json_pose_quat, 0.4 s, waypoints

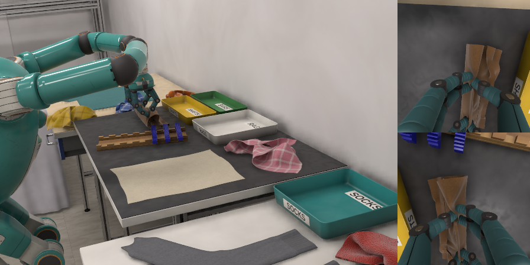R 516 -66 46, 0 0 -100, -100 3 0, 0, tips 0 -19 143, 12 -7 143, -12 -7 143. L 517 44 46, 0 1 -100, 100 -3 0, 0, tips 0 20 143, 12 8 143, -12 8 143. Base. Camera 115 -1749 498, 32 90 -30, 93 -36 -8
{"right": {"position": [0.516, -0.066, 0.046], "rotation": [0.000, -0.697, 0.717, 0.000], "gripper": 0.000, "thumb": [0.000, -0.019, 0.143], "index": [0.012, -0.007, 0.143], "middle": [-0.012, -0.007, 0.143]}, "left": {"position": [0.517, 0.044, 0.046], "rotation": [0.004, -0.716, -0.698, -0.002], "gripper": 0.000, "thumb": [0.000, 0.020, 0.143], "index": [0.012, 0.008, 0.143], "middle": [-0.012, 0.008, 0.143]}, "base": [0.000, 0.000, 0.000]}

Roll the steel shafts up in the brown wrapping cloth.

{"right": {"position": [0.516, -0.066, 0.052], "thumb": [0.000, -0.004, 0.137], "index": [0.012, -0.016, 0.137], "middle": [-0.012, -0.017, 0.137]}, "left": {"position": [0.517, 0.044, 0.052], "thumb": [0.000, 0.008, 0.138], "index": [0.012, 0.017, 0.137], "middle": [-0.012, 0.017, 0.137]}}
